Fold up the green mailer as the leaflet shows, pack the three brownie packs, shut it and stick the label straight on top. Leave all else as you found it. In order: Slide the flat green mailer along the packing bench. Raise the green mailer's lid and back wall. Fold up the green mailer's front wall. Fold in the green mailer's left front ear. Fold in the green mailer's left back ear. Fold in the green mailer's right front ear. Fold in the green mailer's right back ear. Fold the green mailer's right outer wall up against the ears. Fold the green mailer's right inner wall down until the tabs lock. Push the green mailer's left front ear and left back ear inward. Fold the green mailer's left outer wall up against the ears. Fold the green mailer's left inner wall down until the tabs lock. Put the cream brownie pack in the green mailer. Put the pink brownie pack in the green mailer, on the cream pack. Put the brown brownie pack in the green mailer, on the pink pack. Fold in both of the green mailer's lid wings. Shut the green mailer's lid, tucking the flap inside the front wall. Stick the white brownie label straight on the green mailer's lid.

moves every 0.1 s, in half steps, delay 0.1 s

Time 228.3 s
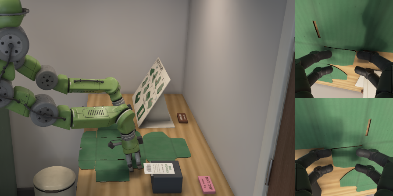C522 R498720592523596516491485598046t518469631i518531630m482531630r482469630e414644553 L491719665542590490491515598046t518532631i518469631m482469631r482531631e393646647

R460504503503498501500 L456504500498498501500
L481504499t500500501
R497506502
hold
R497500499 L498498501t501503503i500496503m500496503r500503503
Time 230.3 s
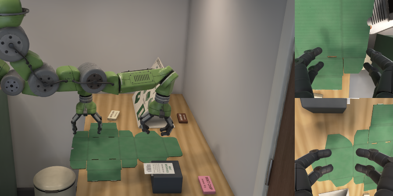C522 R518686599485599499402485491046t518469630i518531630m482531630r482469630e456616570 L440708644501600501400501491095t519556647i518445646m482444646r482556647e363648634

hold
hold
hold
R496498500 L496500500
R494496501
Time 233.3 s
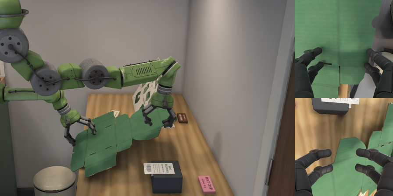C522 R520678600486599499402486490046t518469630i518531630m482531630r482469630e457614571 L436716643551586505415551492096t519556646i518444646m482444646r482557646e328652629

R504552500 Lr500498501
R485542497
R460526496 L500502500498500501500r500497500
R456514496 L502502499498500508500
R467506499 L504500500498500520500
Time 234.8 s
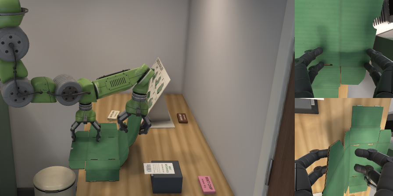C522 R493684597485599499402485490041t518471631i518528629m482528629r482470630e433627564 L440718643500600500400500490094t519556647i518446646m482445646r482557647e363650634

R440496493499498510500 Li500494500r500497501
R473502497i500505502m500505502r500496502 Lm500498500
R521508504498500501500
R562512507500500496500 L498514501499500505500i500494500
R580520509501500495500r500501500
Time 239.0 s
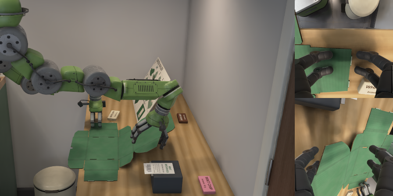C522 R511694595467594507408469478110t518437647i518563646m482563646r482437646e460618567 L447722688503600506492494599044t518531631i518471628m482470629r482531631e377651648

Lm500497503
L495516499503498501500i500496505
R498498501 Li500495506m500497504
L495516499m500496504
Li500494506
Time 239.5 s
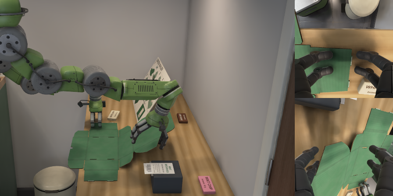C522 R511694595467594507408469477110t518437647i518563646m482563646r482437646e460618567 L447722688503600506492494599044t518531631i518471628m482470629r482531631e377651648

R499498503 Li500494506m500496504
Li500493506m500496504
hold
R494498501 Li500493507m500495504
R474484499502502499500 Li500492507
R451472496501504497500
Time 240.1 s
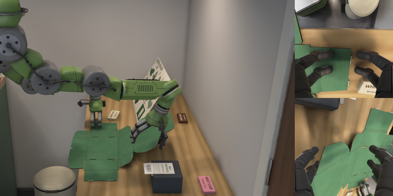C522 R510693595467594507407470477110t518437647i518563646m482563646r482436646e460618567 L447721688503600506492494599045t518531631i518470629m482470630r482531631e378651648

R436464494r500501501
R430462495501502497500 Li500491506m500495503
R426464497501500497500 Li500491506
R419466497499500498500
R416472496500500500500r500502501 Li500491506
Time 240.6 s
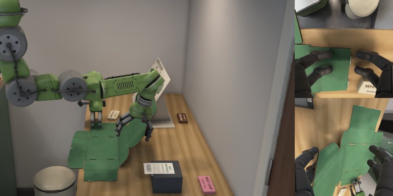C522 R493684593472596509405475479110t518437647i518563646m482563646r482436647e440622562 L447721688503600506492494599045t518531631i518470630m482469631r482531631e378651648

R415482497r500503501 Lm500495503
R414500500500500500500e422524478 Li500490507e494504494
R415516501501500495500e416546475 Le494502494
R418532502502500487500r500502500e451528484 Li500490506m500495502e491512493
R420544503503502482500
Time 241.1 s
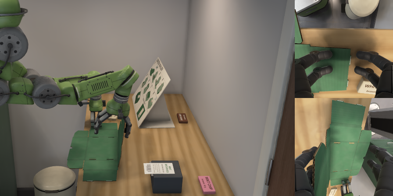C522 R471682592478597510404480480110t518437647i518563646m482563646r482436647e418627556 L447721688503600506492494599045t518531631i518470630m482469631r482531631e378651648

R424554501505504476500 Li500489506
R428558500505504476500
R432560498503502485500
R435558496501500490500r500504501 Lm500497502
R442552497 Li500489506
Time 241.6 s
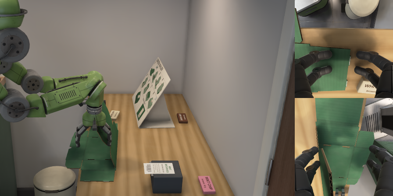C522 R453696593496599513402499483110t518437647i518563646m482563646r482435646e393636544 L447721688503600506492494599046t518531631i518469630m482467631r482531631e378651648

R452546498
R473528497r500504501 Lm500498502
R490512499
Rr500506502
Rr500507502 Li500488507
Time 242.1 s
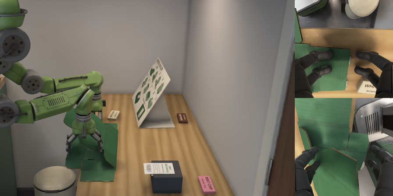C522 R445703592498599514402501482110t518437647i518563646m482563646r482434646e385638538 L447721688503600506492494599046t518531631i518469630m482468631r482531631e378651648

Rr500508502e500536500 Li500488506m500499501
Re500536500
Rr500508502
Rr500508502e501512502
Rr500509502 Li500487507m500500501
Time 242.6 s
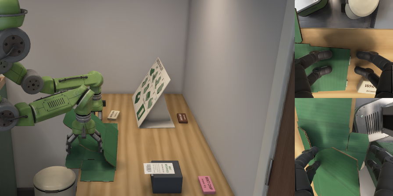C522 R445704592498599514402501482110t518437646i518563646m482563646r482435646e384641538 L447721688503600506492494599046t518531631i518469630m482468631r482531631e378651648

hold
Rr500509502
R504498500
R534474503
R566448505500500504500r500508502 Lm500501501
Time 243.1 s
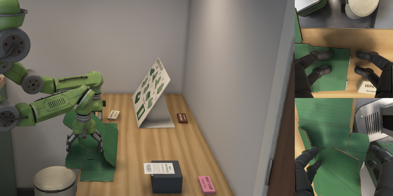C522 R446703592498599514402501482110t518437646i518563646m482563646r482437647e385642538 L447721688503600506492494599046t518531631i518469630m482468631r482531631e378651648

R581428508498498513500 Li500486507
R582424505495496524500r500502500
R588430504493496527500r500499500
R595442500494496525500r500495499 Lm500501500
R600460501495498519500r500494499 Li500485506m500502500
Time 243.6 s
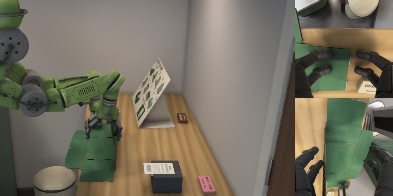C522 R467685593481598511403483480110t518437647i518563646m482563646r482443648e407633551 L447721688503600506492494599045t518531631i518469630m482468631r482531631e378651648

R597480496498498513500
R568514469501500497500
R531548438502502480500
R487572419503504470500
R464572419504506467500
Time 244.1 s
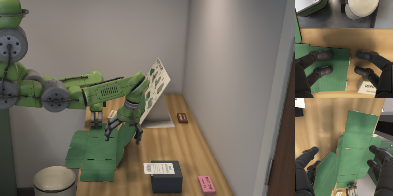C522 R485687584481598511403483480110t518437647i518563646m482563646r482437647e425630555 L447721688502600506492494600046t518531631i518469630m482469630r482531631e378651648

R467550448503504477500 Li500485507
R484520481
hold
R501502502
Li500485508m500499501
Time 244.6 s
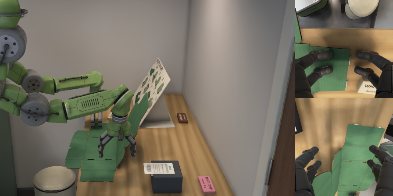C522 R480696575494599513402496482110t518437647i518563646m482563646r482437647e410641549 L447721688503600506492494599046t518531631i518469630m482470631r482531631e378651648

hold
hold
R500502500 Lm500499500
hold
hold
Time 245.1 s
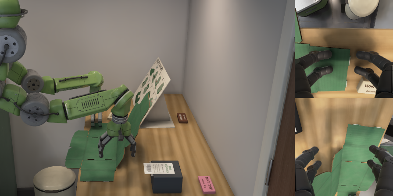C522 R480696575494599513402496482110t518437647i518563646m482563646r482437647e410641549 L447721688503600506492494599046t518531631i518469630m482469631r482531631e378651648

Lm500499500
hold
R501502502500506500500t500507500i500494500m500494500r500505500 L491502493
R508504505500514500500t500512500i500488500m500488500r500510500 L493466492502496499500
R512506509501526497500t500511500i500487500m500487500r500511500 L488450479500484500500
R514508512501538497500t500507500i500487500m500487500r500511500 L480456458498460504500i500501499
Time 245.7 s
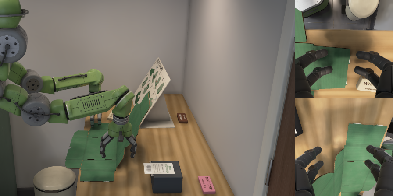C522 R482697576495599514401496489093t518446647i518555646m482555646r482444647e410641549 L447717687502600506490494599058t518531631i518457637m482469631r482531631e377651648

R511510519502552499500t500504500i500489498m500489498r500511498 L468478438492442507500i500511495
R506508526501566497500t500504500i500494500m500494500r500507499 L465492428491434508500i500512494
R498506536501576497500t500506500i500497498m500497498r500505498 L464500426488430507500i500508496
R486506543501580497500t500501500i500495499m500495499r500506499 L465502428487428505500i500504498
R474508546501580497500t500508500i500481496m500481496r500519496 L463502429486428504500i500502499e463500480
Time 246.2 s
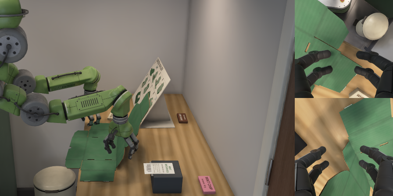C522 R484699582503599514407497537073t518454647i518543645m482543645r482456645e409641550 L439713673496600499446498584048t518531631i518467632m482469631r482531631e371650642

R464508549502578496500t500501500i500501499m500501499r500500499 L462500427485428502500e455504478
R456512551500580496500t500504500i500499500m500499500r500502500 L461500426484428500500
R451522554501580497500t500500497i500510501m500509501r500491501 L459500427484428500500
R447532556501580497500 L461502426485428497500
R448542558501580497500t500499498 L462500427485428495500
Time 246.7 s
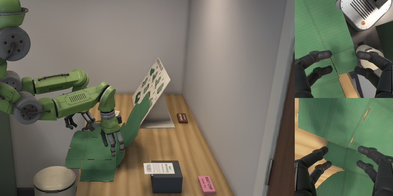C522 R474703597515599506463500593065t518459645i518539644m482539644r482461644e401640549 L429713652501599484404506527046t518531631i518469631m482469631r482531631e358650636

R459536545501562497500m500502500 L469500444488444495500
R479518524502530499500 L483500471
Rm500501500 L496500493497494499500
R499502498501500502500
hold
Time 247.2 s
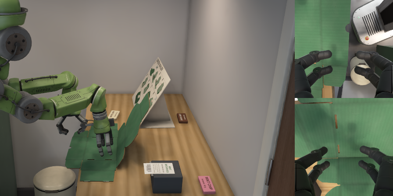C522 R468709604518598500497500600068t518458644i518542644m482542644r482458644e401640551 L424713643510597480401509495046t518531631i518469631m482469631r482531631e345649631

hold
hold
R498496497
hold
L499500498
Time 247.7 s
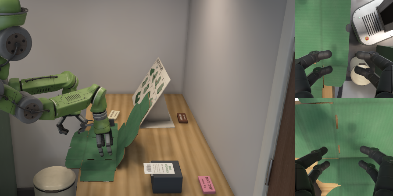C522 R468709604517598500497500600068t518458644i518542644m482542644r482458644e401640551 L424713643510597479400509496046t518531631i518469631m482469631r482531631e345649631

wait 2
R500520500 L497522499499494479500
R503542501 L496544500501490458500
R503552501 L492554502503488450500
R502546499 L498546504504490451500
R502530499 L518530503504494467500
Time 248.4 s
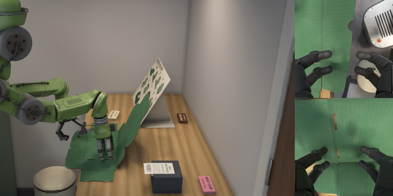C522 R468715604517599500497500600068t518458644i518542644m482542644r482458644e402642552 L425719643528594480404527491046t518531631i518469631m482468631r482531631e334652626

L539510503
L545488501501500502500
Rt500501501i500501502 L538470501502500511500
L531454501504502519500m500501500
L528446500506504526500
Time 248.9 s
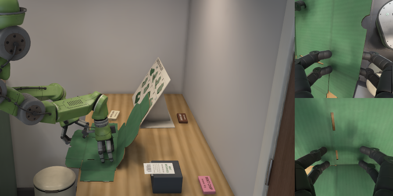C522 R469717605517599501497500600068t519457643i518541643m482542644r482458644e403643553 L432721643543589483410541489047t518532631i518469631m482468631r482531631e335653627

Ri500502502 L538444498508506530500
Rt500502502i500503503 L550448498508504530500t500496498
L560460499510502524500t500495498
Rt500503501 L567470500509502516500t500495498
L570482501506500506500t500495498r500499499
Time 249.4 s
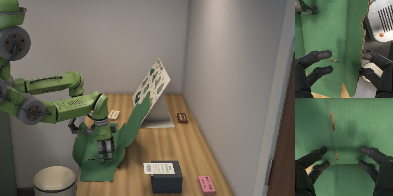C522 R469717605517599501497500600068t519457644i518541644m482542644r482458644e403643553 L441709644521597489402520495048t518533631i518469631m482469631r482532631e354650633

Ri500504502 L568494502502500496500
L564508502501500490500t500496498r500498499
L557518502500498488500
Rt499502501 L548526502499498487500
L538526501501498486500t500499500r500496499
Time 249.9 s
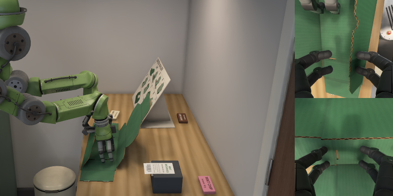C522 R469717605517599501497499600068t519458644i518541644m482542644r482458644e403643553 L457709644523597492403523495044t518529629i518469631m482469631r482533631e367649635

Rt499502500 L522520501t500502501
Ri500504501 L511516498500500496500t500502503r500494501
Lt500503503
Lt500503504r500494502
Lt500504504r500493502
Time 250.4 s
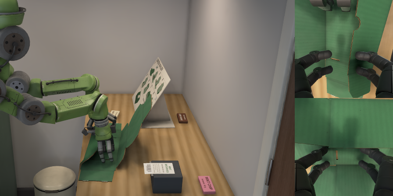C522 R469717605518598501497499600068t518458644i518542644m482542644r482458644e403643553 L462711645529595493404529495043t518529628i518469631m482469631r482534629e369650636

R495524496 Lt500504504
Lt500505504r500492502
Lt500505505r500491502
Lr500490502
L501514497t500506505
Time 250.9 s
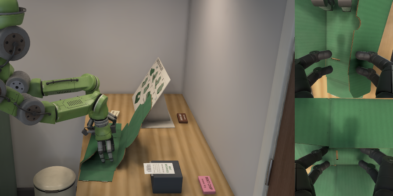C522 R469717605518598501498499600068t518458644i518543644m482542644r482458644e403643553 L462711645529596494404529494044t518529630i518469631m482469631r482534630e369650636

Ri500503501 L479498496497502511500r500489501
L456484496497504523500t500505503
L438482497497504527500t500500499
Rt500501501i500502502 L428494496497502530500t500497497r500498500
L418516488496502528500r500501500
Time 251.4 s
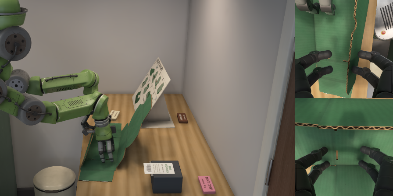C522 R469717605517599501497499600069t518458644i518543644m482542644r482458644e403643553 L451708644514599492401514496049t518534633i518469631m482469631r482524631e367648635

L419530480495502524500t500498498r500503500
L445526486497502515500r500506499
Rt500501501
Lr500504499
Lr500502500
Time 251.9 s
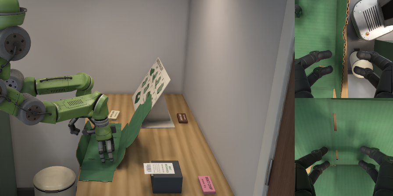C522 R469717605517599501497499600068t518458644i518542644m482542644r482458644e403643553 L438712641501599489400501497046t518532631i518469631m482469631r482530631e362647634

hold
Rt500502500 L500500500
L504502514t500504505i500495505m500495505r500505505
L510504541497502499500
Ri500502502 L513506562496502500500m500496504r500504504e525506518
L515508568496502500500
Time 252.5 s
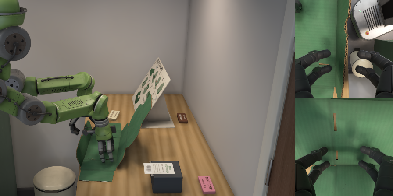C522 R469717605517599501497499600068t518458644i518543644m482542644r482458644e403643553 L438712644501599489400500498054t518535635i518465635m482465635r482535635e363647635

L516508567496504500500
L516504567496504500500
L513506566497502499500
L513506566497502499500
Rt500503501 L525504550
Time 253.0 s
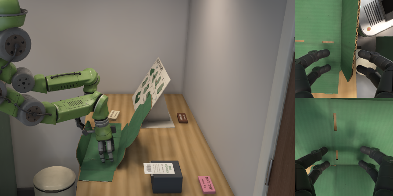C522 R469717605517599502497499600068t518458644i518543644m482542644r482458644e402643553 L442714662500599484400500500055t518535636i518464636m482464636r482536636e372647642

Ri500501502 L544502523
L555500503500500500500
L560500492
L558500484
L550500475
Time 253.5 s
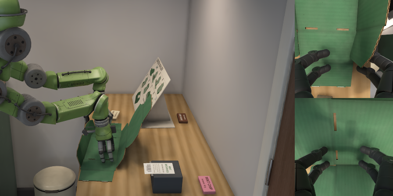C522 R469717605517599501497499600068t518458644i518542644m482542644r482458644e403643553 L453715668500598482400500501056t518536636i518464636m482464636r482536636e384644648

L539500463
L524500451
L513500444
L507500440
L502500480
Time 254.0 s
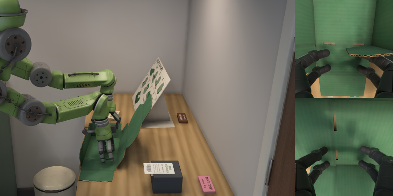C522 R469717605517599501497499600068t519458644i518542644m482542644r482458644e403643553 L462714658500598482400500501056t518536635i518464636m482464636r482536636e390642646

Rt500504500 L502502550t500499499
L510502601499498487500t500498498
L526500615500494465500t501500500
L552500585501490451500t500502501
L591498540501490446500t500502502
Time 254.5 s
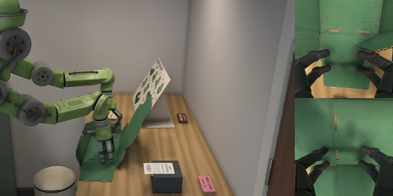C522 R469717605517599502497499600068t519459644i518543644m482542644r482458644e402643553 L465715670511598482401511499054t519534634i518464636m482464636r482536636e389642651

L596494494501492455500
Ri500501502 L566496459502496471500
L515498451502498492500
L471500471500502512500
L445502489500506528500
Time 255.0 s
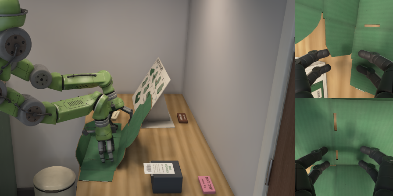C522 R469717605517599502497499600068t519458644i518543644m482542644r482458644e402643553 L482714670540590484408539494056t519536636i518464636m482464636r482536636e387646649

L437504495500506535500
L440506489501508541500
L448504475500508547500i500502500
L462500460499508538500i500503500
Ri500500501 L475500445501504521500
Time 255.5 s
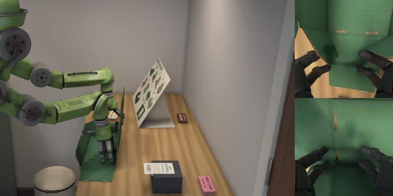C522 R469717605517599502497499600068t519458644i518542644m482542644r482458644e402643553 L466715666509598483400509499058t519536636i518462636m482464636r482536636e390642649

Re497504499 L485502435i500503500e485514471
L493502430
L499502466
Ri500500502 L502500536
Rt500504500 L499486577
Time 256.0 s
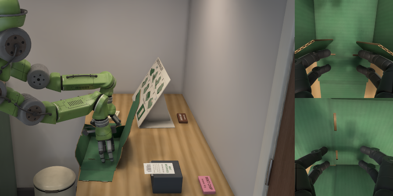C522 R469717605517599501497499600068t519458644i518543644m482542644r482458644e403643553 L462715652500599483400500501054t519536636i518466636m482464636r482536636e388643643

L489462569i500499500
L475436533
L465422495
L454430457503500501500i500499500
Ri500500502 L445458426505500501500
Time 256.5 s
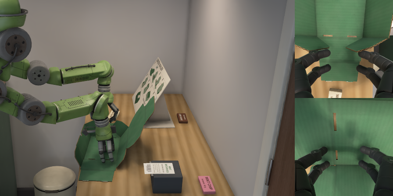C522 R469717605517599501497499600068t519458644i518542644m482542644r482458644e403643553 L457703664501599483400501501055t519536636i518465636m482464636r482536636e385640647

L438482407508500502500
Rt500505501 L437490400508500502500
L451494420505500501500
Ri500499502 L477498460
hold
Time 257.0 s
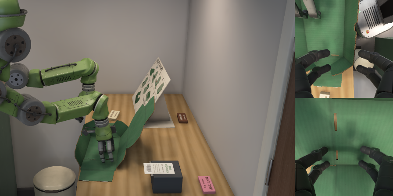C522 R469717604517599502497499600068t519459644i518543644m482542644r482458644e403643553 L442696643501599490400501501056t519536636i518464636m482464636r482536636e367641635

L503502501
hold
Rt499504500
Ri500498501
L503502498
Rt500504500
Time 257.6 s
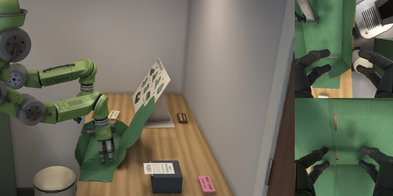C522 R469717605517599501497499600068t518459644i518543644m482542644r482458644e403643553 L442696642501599489400501501056t519536636i518464636m482464636r482536636e366641635

hold
hold
R495518496t500505494i500494494m500495493r500504493 L497528502t500495495i500505495m500505495r500495495
R495512496t500505493 L490556503
R495500496t500504494i500493494m500496494r500504494 L489564504t500496496i500504496m500505496r500495496
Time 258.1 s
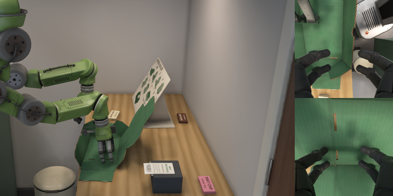C522 R469717605517599501497499600067t518460643i518543643m482540642r482460643e403643553 L442698641501599489400501501053t519535635i518466635m482465635r482535635e366642635

R496482498t500507500i500486499m500489499r500512499 L488554503i500503498m500504498r500496498
R497470499t500516497i500476494m500477494r500524494 L490536499i500505499m500504499
R496468498t500518495i500475492m500475492r500525492 L493518500t500499500i500505500m500505500r500495500
R497472499t500493499i500510500m500510500r500490500 L497506499t500498500i500505500m500505500r500495500
R499480498t500490496i500516498m500516498r500484498 Lt500497500i500505500m500505500r500495500
